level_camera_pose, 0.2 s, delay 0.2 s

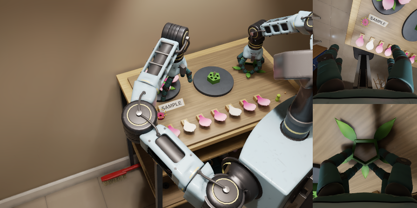R 409 1102 1140, 0 100 0, 98 0 -21, 56, tips 19 -35 131, 19 37 131, -19 16 130, -19 -13 130. L 47 876 823, 0 100 0, 74 0 67, 112, tips 19 66 131, 19 -66 131, -19 -66 131, -19 66 131. Base. Camera 1132, -1 76 65, 100 1 0
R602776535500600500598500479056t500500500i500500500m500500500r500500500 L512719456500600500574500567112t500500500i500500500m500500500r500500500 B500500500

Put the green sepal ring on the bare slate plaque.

R602773535500600500598500479041t500511498i500483497m500486494r500512495
